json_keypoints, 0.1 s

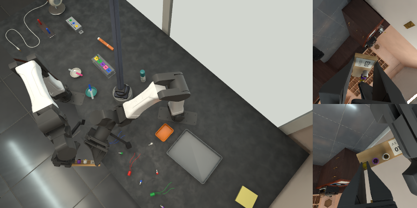R 367 -94 987, 53 -1 -85, -9 99 -7, 9. L 364 -5 938, 88 -36 -30, 42 34 84, 43. Camera 430 252 1896, -35 -6 -93, -18 98 0
{"right": {"points": [303.2, -93.2, 1088.7, 368.1, -108.2, 987.9, 365.4, -79.6, 986.0]}, "left": {"points": [257.8, 37.8, 974.2, 377.2, 5.4, 964.6, 350.7, -15.9, 911.9]}}

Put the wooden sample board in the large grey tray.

{"right": {"points": [303.0, -116.6, 1086.0, 365.8, -107.2, 983.3, 367.9, -82.0, 990.3]}, "left": {"points": [257.9, 37.7, 974.3, 376.2, 4.6, 962.8, 351.7, -15.2, 914.0]}}
